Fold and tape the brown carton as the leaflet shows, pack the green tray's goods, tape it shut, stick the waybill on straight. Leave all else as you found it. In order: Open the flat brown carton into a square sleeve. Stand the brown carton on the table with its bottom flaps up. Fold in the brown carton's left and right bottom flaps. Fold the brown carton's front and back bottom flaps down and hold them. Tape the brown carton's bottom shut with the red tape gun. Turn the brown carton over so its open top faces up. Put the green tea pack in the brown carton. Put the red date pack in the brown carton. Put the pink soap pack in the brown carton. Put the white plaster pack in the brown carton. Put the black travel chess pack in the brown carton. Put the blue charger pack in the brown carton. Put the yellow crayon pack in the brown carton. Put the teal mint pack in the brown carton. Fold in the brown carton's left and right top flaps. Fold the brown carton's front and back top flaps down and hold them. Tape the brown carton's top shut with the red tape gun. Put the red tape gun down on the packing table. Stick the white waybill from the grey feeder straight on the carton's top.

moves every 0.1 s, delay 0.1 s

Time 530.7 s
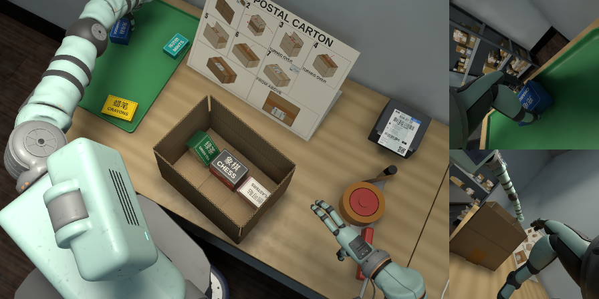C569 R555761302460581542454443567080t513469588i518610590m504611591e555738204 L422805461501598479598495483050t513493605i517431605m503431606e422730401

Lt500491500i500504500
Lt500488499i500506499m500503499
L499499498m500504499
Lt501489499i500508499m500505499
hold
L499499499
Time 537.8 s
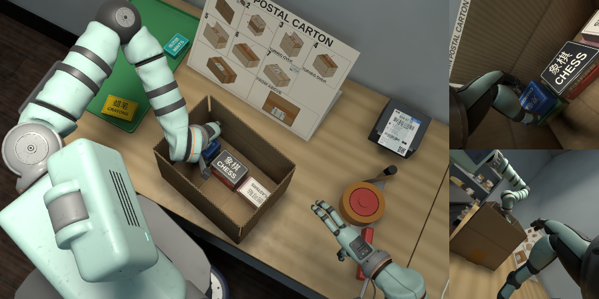C569 R555761302460581542454442567080t513469588i518610590m504611591e555738204 L487786365480598508434493425053t512494605i517429605m504429605e442699395

L498444500t500510500i500489500m500489500
L498445500
L498446500
L496451502500503501500
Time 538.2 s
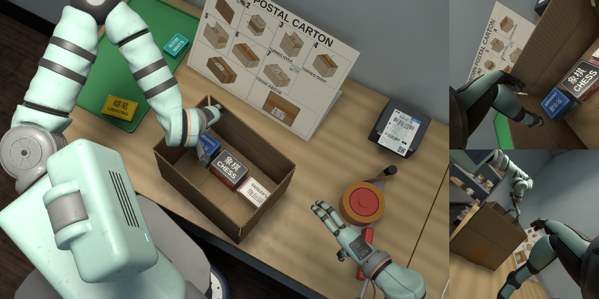C569 R555761302460581542454442567080t513469588i518610590m504611591e555738204 L487762365480598508434493425073t512504605i517418606m504418605e433680392

L492460504500506501500i501500500
L486474508499509500500
L481487512498513500500
L478495514498517501500
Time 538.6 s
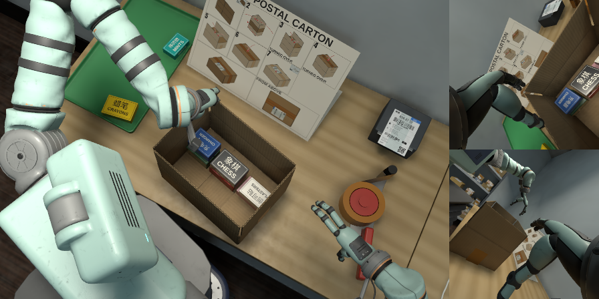C569 R555762302460581542454442567080t513469588i518610590m504611591e555738204 L483747367481598509426492433074t512505604i518418606m504418605e417677394

L478498514499517501500
L482499511499513501500e464499498
L489501506499510501500e479472485
L492500504499508500500e490449469
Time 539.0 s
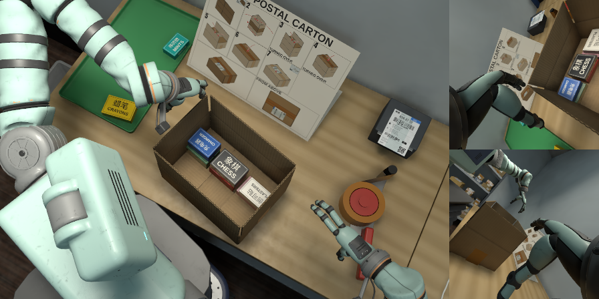C569 R555761302460582542454443567080t513469588i518610590m504611591e555738204 L475747373482598511413489452074t512505604i518418606m504418605e401675393

L490497505499507500500e492449465
L487497507499508500500e490464470
L483500510499512501500e481482481
L479502513498516501500e466510498
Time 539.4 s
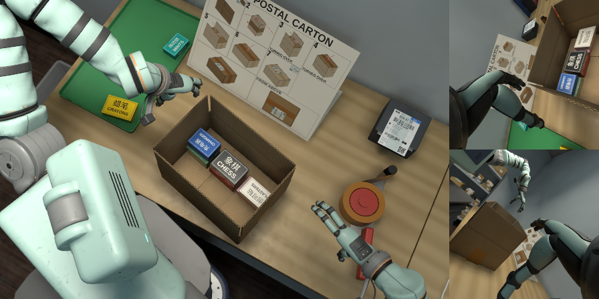C569 R555762302460581542454442567080t513469588i518610590m504611591e555738204 L471747375484598512407489464074t512505604i518418606m504418605e395659380

L479504513498517500500e457531511
L480506512498518500500e459539512
L481507510498518501500e465539508
L483508508499518501500e471536504
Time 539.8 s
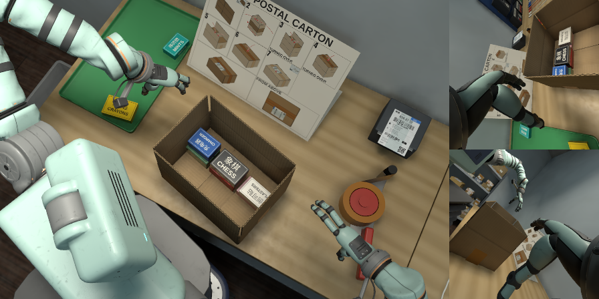C569 R555761302460582542454443567080t513469588i518610590m504611591e555738204 L462749381487598512401489490074t512505604i518418606m504418605e376675384

L485510507499519501500e477530502
L487510506499517501500e484522500
L492506503499510501500
L497501501
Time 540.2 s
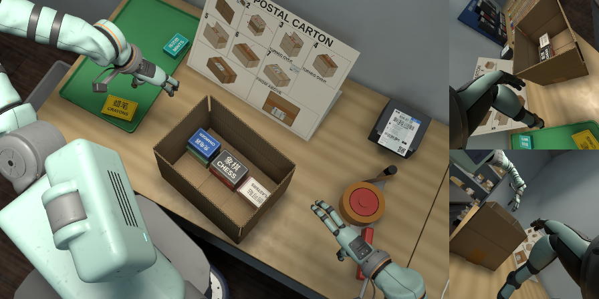C569 R555762302460581542454443567080t513469588i518610590m504611591e555738204 L456754383490599513402488516074t512505604i518418606m504418605e369685384

hold
L499498499501500500500
hold
hold
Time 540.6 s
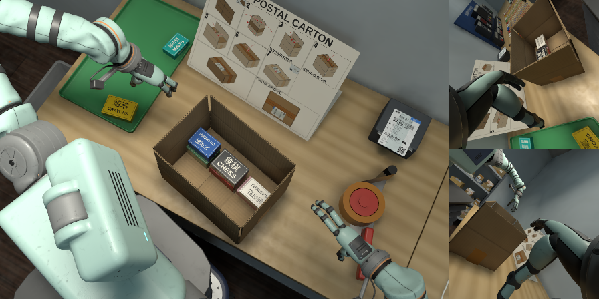C569 R555761302460581542454443567080t513469588i518610590m504611591e555738204 L456754384490599514402487517074t512505604i518418606m504418605e369685384

hold
hold
L499499499
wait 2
L498500499500501500500
L494505501499508500500
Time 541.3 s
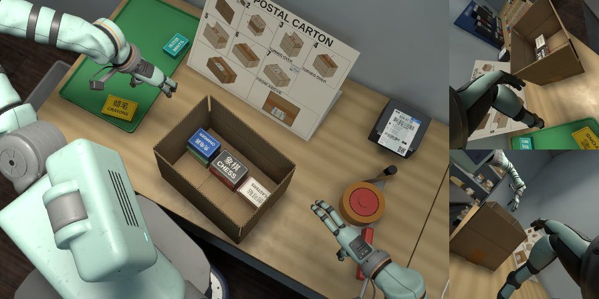C569 R555761302460581542454443567080t513469588i518610590m504611591e555738204 L456754383490599514402487517074t512505604i518418606m504418605e369685384

L489511504498515500500
L487514505498518500500e495510501
L487515505498518501500e498509503
L487515505498518501500e499506503
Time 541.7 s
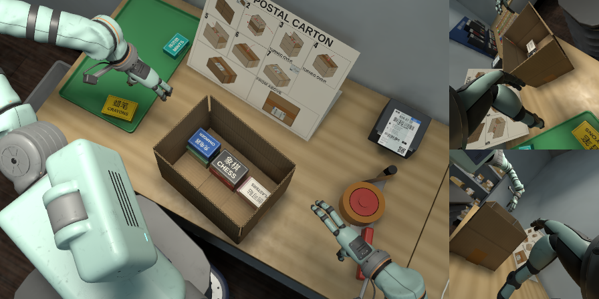C569 R555761302460581542454443567080t513469588i518610590m504611591e555738204 L452759385492599513408488538074t512505604i518418606m504418605e367689384

L488514505498519500500
L488514505498519500500
L487514504499518501500
L488514504499518501500
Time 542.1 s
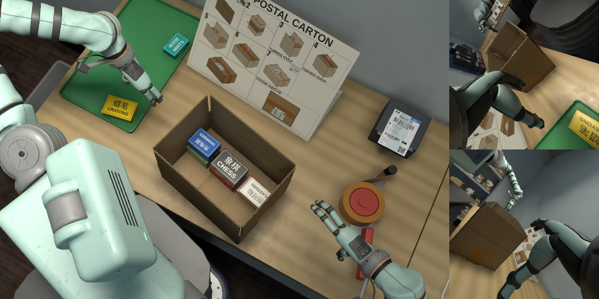C569 R555761302460581542454443567080t513469588i518610590m504611591e555738204 L447766387495599511423489563074t512505604i518418606m504418605e368690386

L488514505498518500500
L487514505498518500500
L487514505499519501500
L488514505499519501500
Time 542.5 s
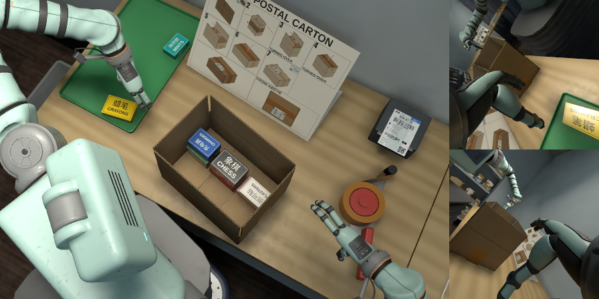C569 R555761302460582542454443567080t513469588i518610590m504611591e555738204 L441773389498600510443491582074t512505604i518418606m504418605e372691389

L488514505498518501500
L488515505498518501500
L487515505498518500500
L487514504499518500500
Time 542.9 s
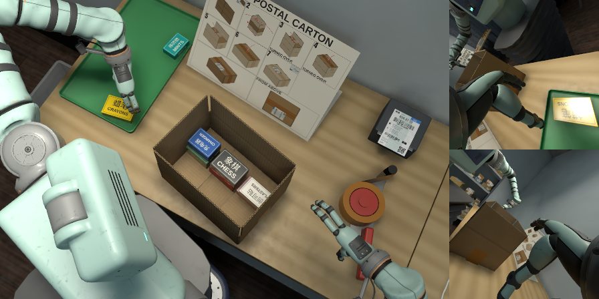C569 R555761302460582542454443567080t513469588i518610590m504611591e555738204 L436780392500600507469494595074t512505604i518418606m504418605e377693392

L488514504499518501500
L488514505498518501500
L488514505498518501500
L488514505499518501500
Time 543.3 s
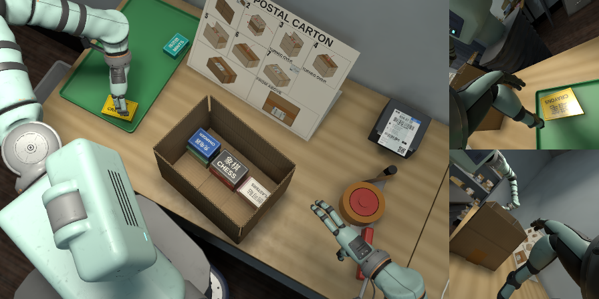C569 R555761302460582542454443567080t513469588i518610590m504611591e555738204 L431787394501600503496497600074t512505604i518418606m504418605e382697396

L488514505499518500500
L488514505498518500500
L489513504499517501500
L493507502500511501500
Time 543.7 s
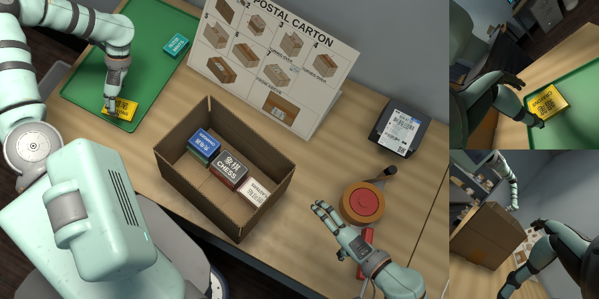C569 R555761302460582542454443567080t513469588i518610590m504611591e555738204 L426794396501600500524500597074t512505604i518418606m504418605e387700398

L497501500
L499499499500500500500
hold
L499501500
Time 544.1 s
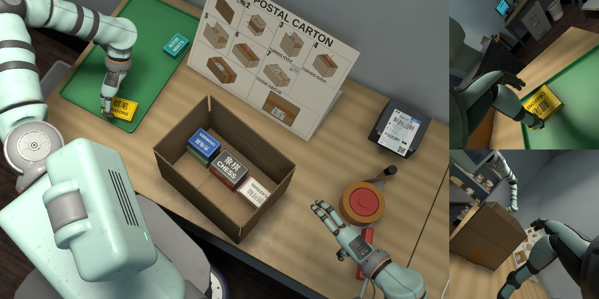C569 R555761302460581542454443567080t513469588i518610590m504611591e555738204 L425796396500600500530500595074t512505604i518418606m504418605e387701399

L499513500
L500525500
L500526500
L500520499
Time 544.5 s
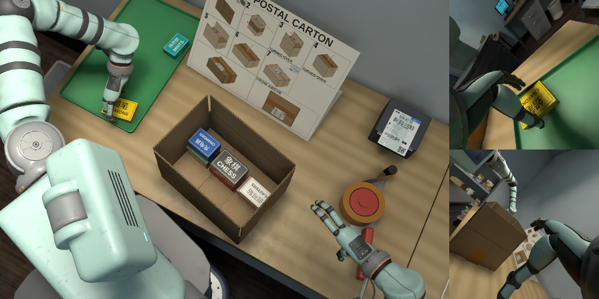C569 R555761302460582542454443567080t513469588i518610590m504611591e555738204 L425805397500600500530500595074t512505604i518418606m504418605e391706400

L499510499
L498505499i499501500
hold
Li499501500
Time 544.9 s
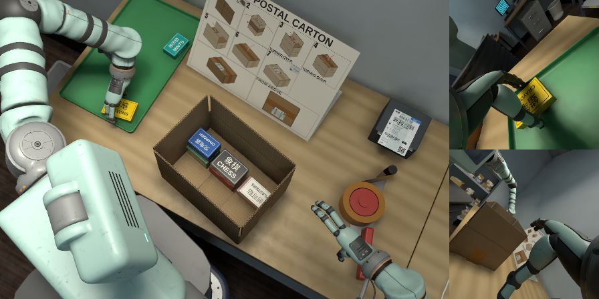C569 R555762302460581542454442567080t513469588i518610590m504611591e555738204 L425806396499600498530502595075t512505604i519417605m504418605e392708401

Lt500497500i499504500m500503500
L499505499t500495500i499507500m500505500
hold
Lt500496500i499509501m500505500
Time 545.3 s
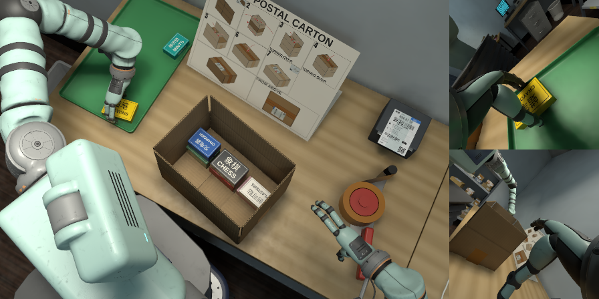C569 R555761302460581542454442567080t513469588i518610590m504611591e555738204 L425806396499600498530502595068t512500605i519418604m504422605e392708401

Lt500496500i499510501m500505500
Lt500495500i499510501m500505500
Li499510501m500505500
Lt500496500i499511502m500505500
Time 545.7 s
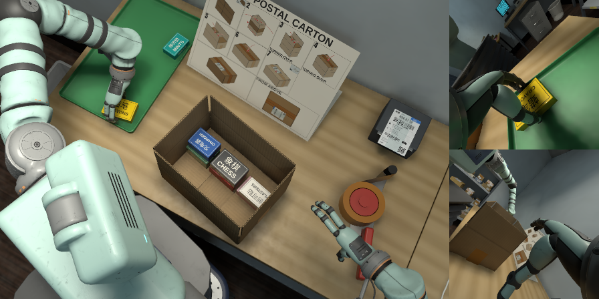C569 R555761302460581542454442567080t513469588i518610590m504611591e555738204 L425806396499600498530502595061t513496605i519419604m504427605e392708401

Lt500501500m499500500
Lt500501500
Li499509501
hold
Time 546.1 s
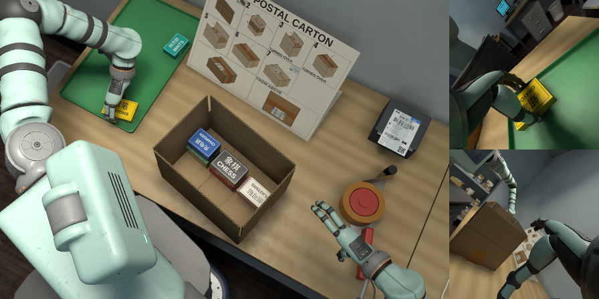C569 R555761302460581542454442567080t513469588i518610590m504611591e555738204 L425806396499600498530502595061t513497605i519419604m503427605e392708401

hold
Lt500497500i499506501m500501500
Lt500493500i499509501m501503499
Lt500488500i499512502m501504500
hold
L499505501t500490500i499513502m500506500
Li499513501
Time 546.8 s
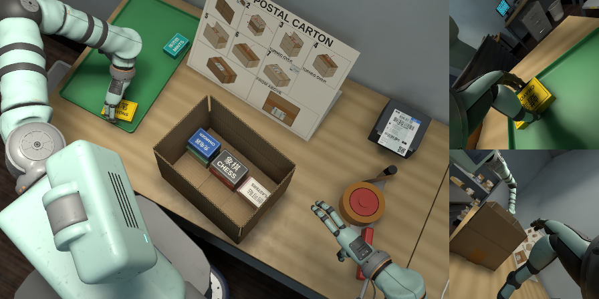C569 R555761302460581542454442567080t513469588i518610590m504611591e555738204 L425806396499600498530502595057t513492605i519419605m504426606e392708401

L499506502m500507499
hold
hold
L499488502
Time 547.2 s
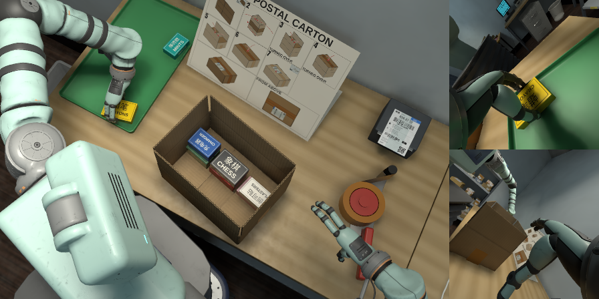C569 R555761302460581542454442567080t513469588i518610590m504611591e555738204 L425806396499600498530503595056t513492605i519419605m503426606e393708401

L500471502503498498500e485479495
L502464498502495499500t500490499i499505500e486477493
L505467495501491500500
L508473494501486500500
